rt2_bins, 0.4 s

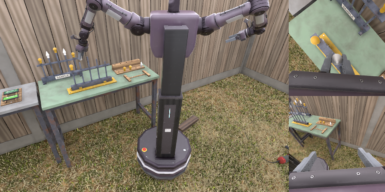R 265 -484 1184, 45 74 -50, 86 -52 0, 110. L 203 709 1053, 9 36 -93, 97 -26 0, 24. Base. Camera -1188 164 1615, 83 1 -56, 1 -100 0

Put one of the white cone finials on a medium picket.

0 127 128 128 128 128 128 0 110 133 129 127 128 138 255 128 128 128
